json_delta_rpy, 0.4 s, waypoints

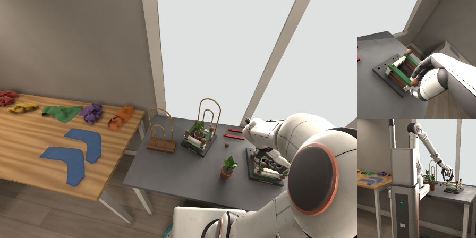R 383 -246 144, 0 0 -100, 0 -100 0, 29, tips 21 41 177, 33 91 178, 9 92 178, -14 57 94, -30 55 84. Base. Camera 22 159 792, 71 3 -70, 4 -100 0

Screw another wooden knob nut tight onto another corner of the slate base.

{"arm": {"position": {"x": -0.1, "y": 0.0, "z": 0.2}, "rotation": {"roll": -0.1, "pitch": -0.1, "yaw": -0.2}, "grip": 0.15, "thumb": {"thumb_x": 1.0, "thumb_y": 5.0, "thumb_z": 0.0}, "index": {"index_x": 0.0, "index_y": -3.0, "index_z": 0.0}, "middle": {"middle_x": 0.0, "middle_y": -4.0, "middle_z": 0.0}, "ring": {"ring_x": 0.0, "ring_y": 0.1, "ring_z": -0.6}, "little": {"little_x": 0.4, "little_y": -0.1, "little_z": -0.1}}, "base": {"forward": 0.1, "left": 0.0, "turn_left": 0.0}}
